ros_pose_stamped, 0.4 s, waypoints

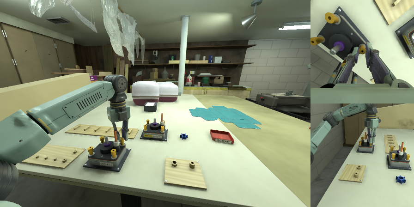R 692 -45 92, 1 0 -100, 31 -95 0, 18. Base. Camera 243 -35 376, 89 -36 -28, -37 -93 0
pose: {position: {x: 0.6924, y: -0.0453, z: 0.0919}, orientation: {x: 0.988, y: 0.157, z: 0.004, w: 0.001}}
gripper: {position: 0.0180}
base: {forward: 0.0000, left: 0.0000, turn_left: 0.000}

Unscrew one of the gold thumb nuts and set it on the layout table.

pose: {position: {x: 0.6912, y: -0.0467, z: 0.0920}, orientation: {x: 0.823, y: 0.567, z: 0.001, w: 0.004}}
gripper: {position: 0.0124}
base: {forward: -0.0001, left: 0.0000, turn_left: 0.000}
